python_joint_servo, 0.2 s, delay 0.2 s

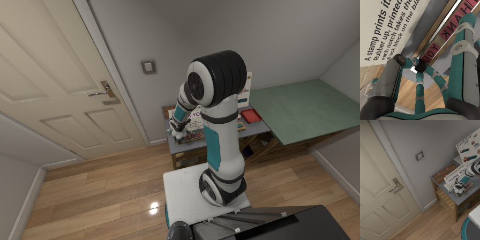R joints -15 21 138 -22 17 -125, 426 71 50, 12 -8 -99, -93 33 -14, 22, tips 0 -18 146, 105 -34 136, 11 15 146, -11 15 146, -106 -34 135. Torso joints 640. Base. Camera 14 170 818, 59 -14 -80, -23 -97 0
arm.servo_j([-0.263, 0.370, 2.400, -0.383, 0.295, -2.174])
arm.gripper.move(0.022)
arm.move_thumb(0.000, -0.018, 0.146)
arm.move_index(0.105, -0.034, 0.136)
arm.move_middle(0.011, 0.015, 0.146)
arm.move_ring(-0.011, 0.015, 0.146)
arm.move_little(-0.106, -0.034, 0.135)
torso.move(0.640)
base.move(0.000, 0.000, 0.000)

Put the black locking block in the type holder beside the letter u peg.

arm.servo_j([-0.250, 0.377, 2.408, -0.399, 0.279, -2.168])
arm.gripper.move(0.017)
arm.move_thumb(0.000, -0.016, 0.145)
arm.move_index(0.109, -0.035, 0.133)
arm.move_middle(0.010, 0.013, 0.145)
arm.move_ring(-0.010, 0.014, 0.145)
